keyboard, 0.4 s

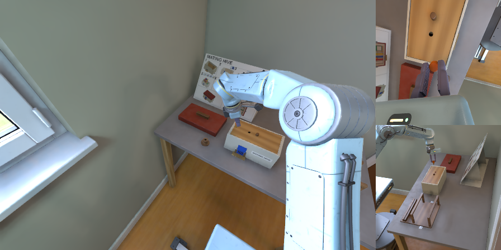R 218 480 478, 40 92 -5, -13 1 -99, 17. Base. Camera 641, 0 72 70, 100 0 0

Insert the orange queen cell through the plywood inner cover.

> d56 f9 s5 e9 x6
